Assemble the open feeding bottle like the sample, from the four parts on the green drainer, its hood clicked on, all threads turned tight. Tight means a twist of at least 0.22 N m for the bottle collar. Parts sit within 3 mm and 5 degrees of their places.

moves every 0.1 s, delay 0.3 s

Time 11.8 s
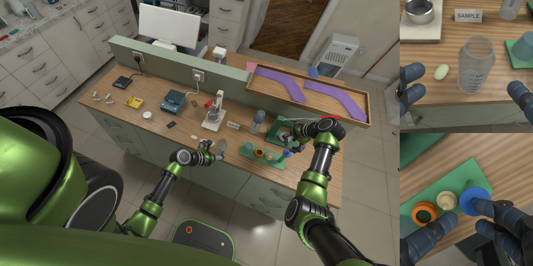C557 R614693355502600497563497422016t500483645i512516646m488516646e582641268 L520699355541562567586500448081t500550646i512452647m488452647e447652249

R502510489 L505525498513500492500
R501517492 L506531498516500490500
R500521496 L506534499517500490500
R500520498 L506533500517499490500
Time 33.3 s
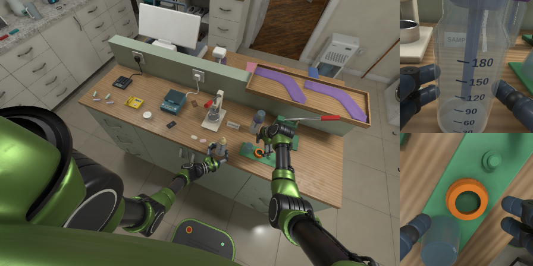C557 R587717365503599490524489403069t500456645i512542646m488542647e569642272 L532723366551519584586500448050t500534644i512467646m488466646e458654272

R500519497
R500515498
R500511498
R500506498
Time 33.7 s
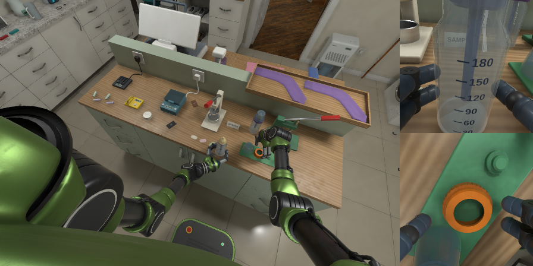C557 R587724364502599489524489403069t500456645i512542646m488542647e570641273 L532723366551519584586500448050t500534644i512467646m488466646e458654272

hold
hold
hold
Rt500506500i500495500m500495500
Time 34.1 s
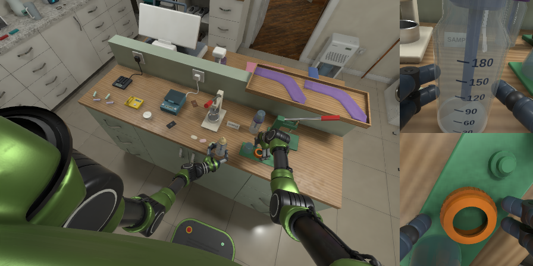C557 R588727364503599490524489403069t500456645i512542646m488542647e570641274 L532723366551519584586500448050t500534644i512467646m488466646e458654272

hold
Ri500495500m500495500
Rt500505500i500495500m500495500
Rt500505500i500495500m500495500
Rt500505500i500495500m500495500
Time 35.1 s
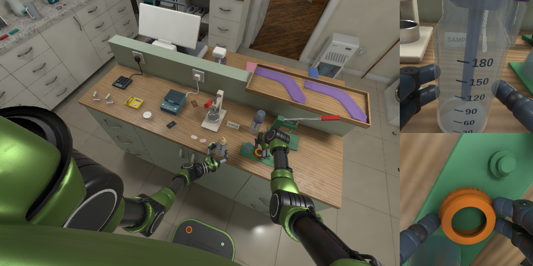C557 R588728364503599490524489403051t500465645i512533647m488534647e570641274 L532723366551519584586500448050t500534644i512467646m488466646e458654272

Rt500514497i500490498
R500495498t500514497i500489498m500488498
R500488498
R499476497
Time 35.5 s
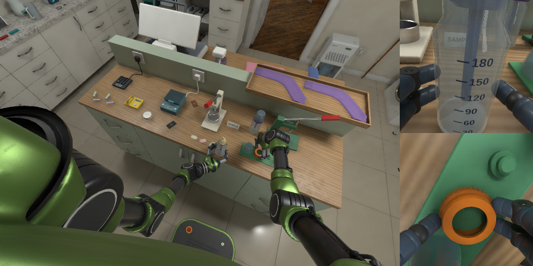C557 R588727364503599490524489403048t500468644i512532646m488533646e570641274 L532723366551519584586500448050t500534644i512467646m488466646e458654272

R498465496
R494454491
R490447485
R485445482500497500500
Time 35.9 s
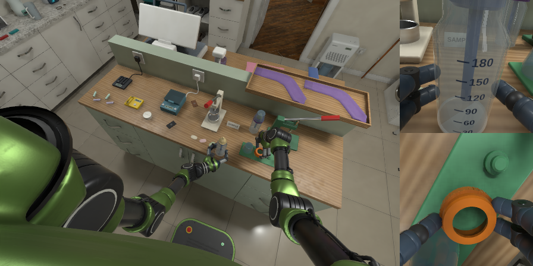C557 R587721364503599490524490403047t500468644i512532646m488533646e569643271 L532723366551519584586500448050t500534644i512467646m488466646e458654272

R482448482500490500500
R479453485499483500500
R477458488499479500500
R474462493499478500500
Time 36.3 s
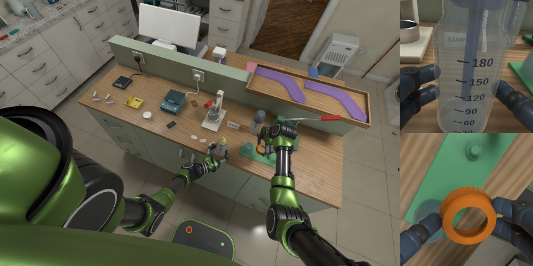C557 R583703359503600491527490404047t500468644i512532646m488532646e566647263 L532723366551519584586500448050t500534644i512467646m488466646e458654272

R470465497499477500500
R466468501499477500500
R463473505500477500500
R460479508500477500500
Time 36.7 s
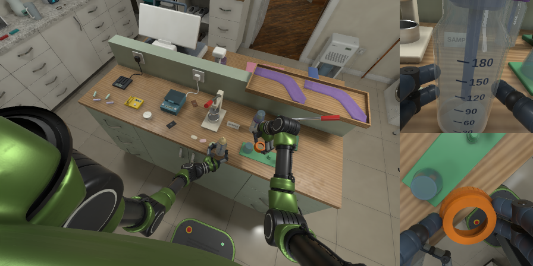C557 R575689356506599491551490414047t500468644i512532646m488532646e565647262 L532723366551519584586500448050t500534644i512467646m488466646e458654272

R458484510500477501500
R457490510499477501500 Lt500468490i500530490
R456495510499477500500
R455500509500477500500
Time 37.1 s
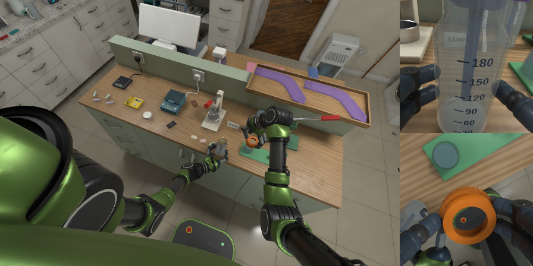C557 R561681358509599493572489432047t500468644i512532646m488532646e562645266 L532723366551519584586500448050t500534644i512467646m488466646e458654272

R455504508500477500500
R457507505500478501500
R460509503500479501500
R465510502500482501500
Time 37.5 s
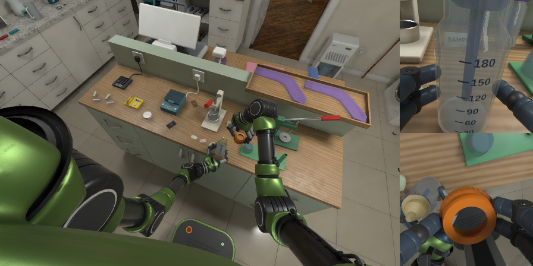C557 R546681362511599495588489454047t500468644i512532646m488532646e557642272 L532723366551519584586500448050t500534645i512467646m488467646e458654272

R471509501500485500500
R480506500500489500500
R489503498
hold
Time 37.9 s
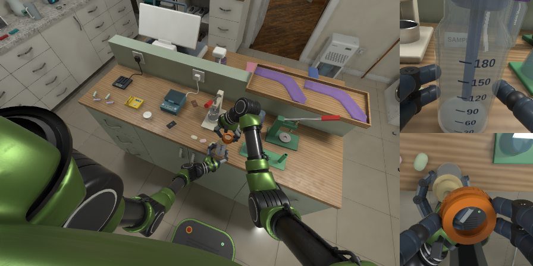C557 R534684364511599497596489476047t500468644i512532646m488532646e553640276 L532723366551519584586500448050t500534645i512467646m488467646e458654272

hold
hold
hold
R502502505
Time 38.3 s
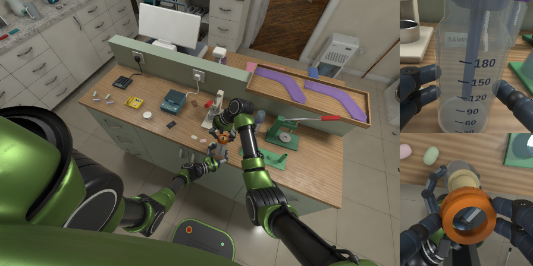C557 R531685363511599498598489481047t500468644i512532646m488532646e552640276 L532723366551519584586500448050t500534645i512467646m488467646e458654272

R504505510499499499500
R504510512499493498500
R504514509499486498500
R502516504500479499500
R501517500500475500500
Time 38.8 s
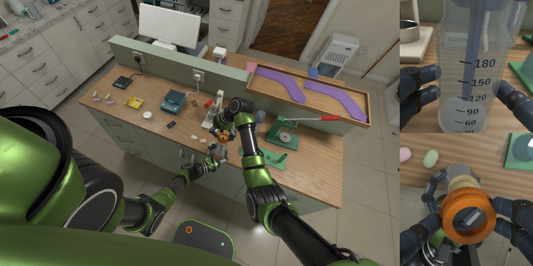C557 R532687366512599497598488483047t500468644i512532646m488532646e552638279 L532723366551519584586500448050t500534645i512467646m488467646e458654272

R500516498500473500500
R500516497500472500500
R500516497501472500500
R500516498501472500500
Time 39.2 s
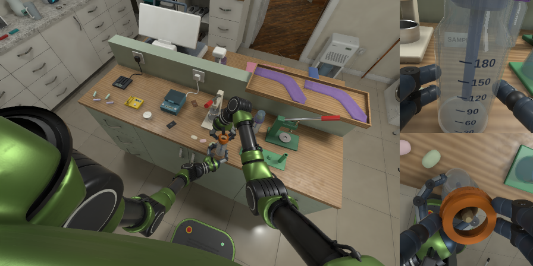C557 R532693368514599500599487510047t500468644i512532646m488532646e552635283 L532723366551519584586500448050t500534645i512467646m488467646e458654272

R500514498500476500500
R500511498500482500500
R501506498500492500500
R501503499500502500500
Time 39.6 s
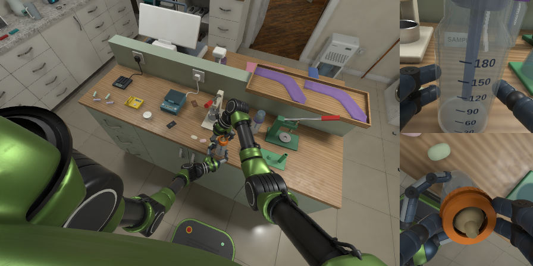C557 R532699367513599505590486542047t500468644i512532646m488532646e551633286 L532723366551519584586500448050t500534645i512468646m488467646e458654272

R501501499500514500500
R500501499500525500500
R500501500500536500500
R501501500500544500500
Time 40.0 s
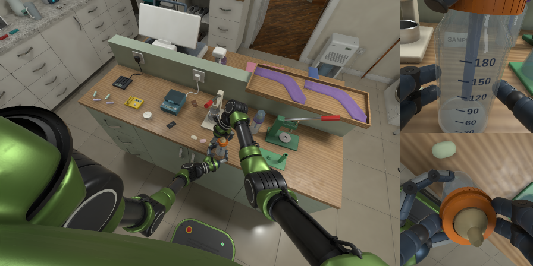C557 R532700368512599506589486544047t500468644i512532646m488532646e551632287 L532723366551519584586500448050t500534645i512467646m488467646e459654272

R501501501500553500500
R501501500500560501500
R501501501500564501500
R501501500500565501500
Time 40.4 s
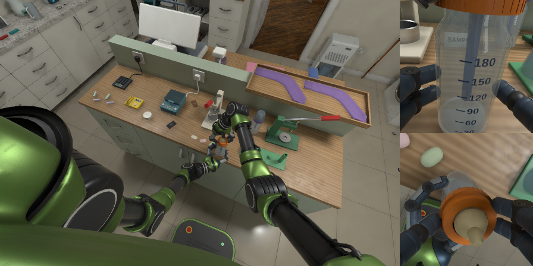C557 R532700368514599499599486498047t500468644i512532646m488532646e552636282 L532723366551519584586500448050t500535645i512468646m488467646e459654272

R501501500501560500500
R501501500501553500500
R501501500501542500500
R501501500501532500500
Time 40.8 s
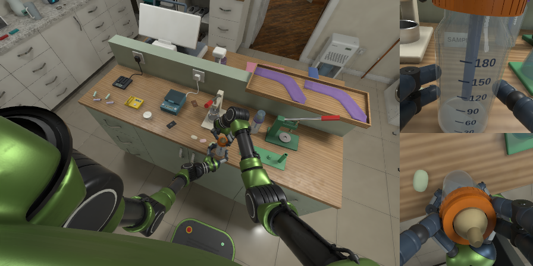C557 R532700368509599489572486432047t500468644i512532646m488532646e552640277 L532723366551519584586500448050t500535645i512468646m488467646e459654272

R500501499501519500500
R500500499
hold
hold
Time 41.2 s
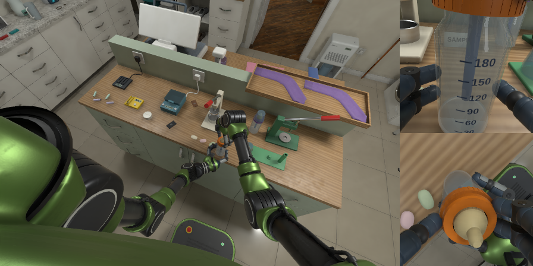C557 R533700369504599487538486409047t500468644i512532646m488533646e551641274 L532723366551519584586500448050t500534645i512468646m488467646e459654273

hold
Rt500506499i500494499m500494499
R499499499500499501500t500499500i500499500m500499500
R499499499500497501500t500499500i500501500m500501500
R500499499500494500500t500498500i500503500m500503500
R500500498500486500500t500497500i500504500m500504500
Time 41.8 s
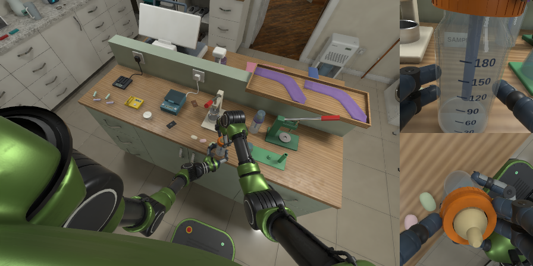C557 R533700369504599487537486408049t500467645i512533646m488533646e551641274 L532723366551519584586500448050t500534645i512468646m488467646e459654272

R499500498500477500500t500494500i500505500m500505500
R499500498500467499500
R499499498500458499500t500496501
R499500497500449499500
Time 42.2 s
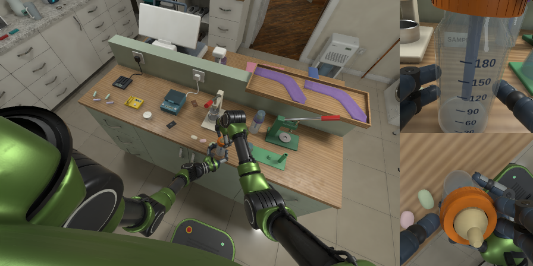C557 R532701368506599487550486414056t500463645i512537646m488537646e551641275 L532723366551519584586500448050t500535645i512468646m488467646e458654272

R499499498500443499500
R499499497500440500500
R499499497500439500500
R500499497500438501500
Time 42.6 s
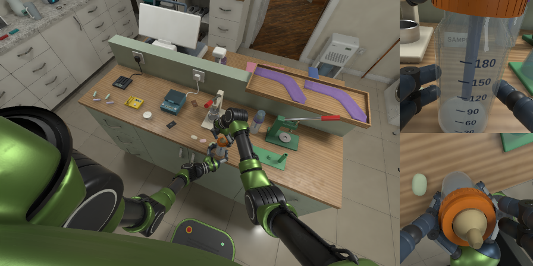C557 R532701368514599493588484454063t500459645i512539646m488539646e551639278 L532723366551519584586500448050t500535645i512468646m488467646e458654272

R500499497500438501500
R500499497500439501500
R501499497500440500500
R501499497500444500500
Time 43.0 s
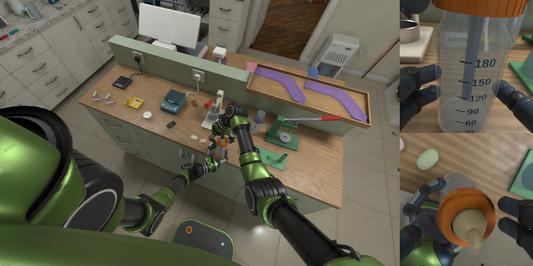C557 R532701367515599504595484526063t500459645i512539646m488539646e551635284 L532723366551519584586500448050t500535645i512468646m488467646e458654272

R501498498500451500500
R500499498500462500500
R500499498500473500500
R501499498499484500500
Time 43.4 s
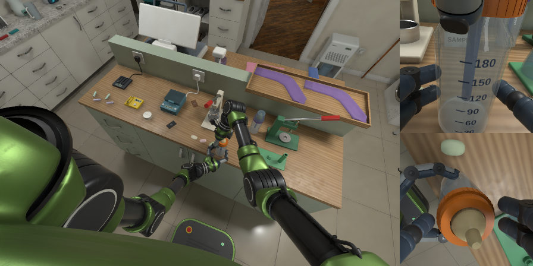C557 R532701367509599513558484580063t500459645i512539646m488539646e550630289 L532723366551519584586500448050t500535645i512468646m488467646e458654272

hold
hold
hold
hold
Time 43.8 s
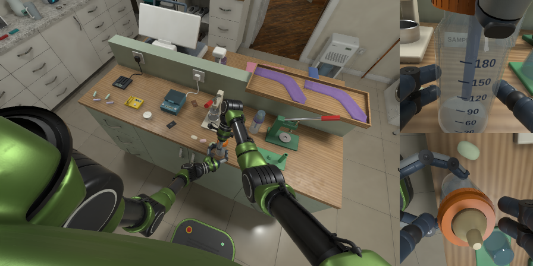C557 R532701367505599514536485592063t500459645i512539646m488539646e549629290 L532723366551519584586500448050t500535645i512468646m488467646e458654272

R500500498501501500500t500508500i500492500m500492500
R500501498501502500500t500502500i500498500m500498500
R500501498500504500500t500508499i500494500m500494500
R500500499500507500500t500505500i500495500m500495500
R500499499500514500500
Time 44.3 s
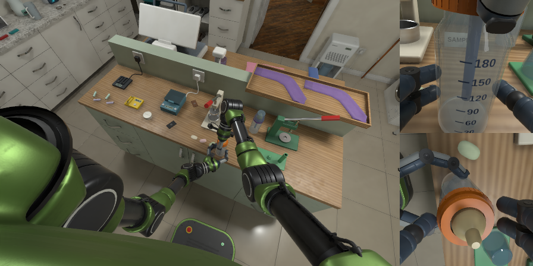C557 R532701367505599515537484592055t500463646i512535646m488535647e549629290 L532723366551519584586500448050t500535645i512468646m488467646e458654272

R500499499500522500500t500504500i500498500m500497500
R499499499500532500500t500512498i500493499m500492499
R499499500500540500500t500519495i500487497m500487497
R499500500500549500500t500519495i500486497m500485497
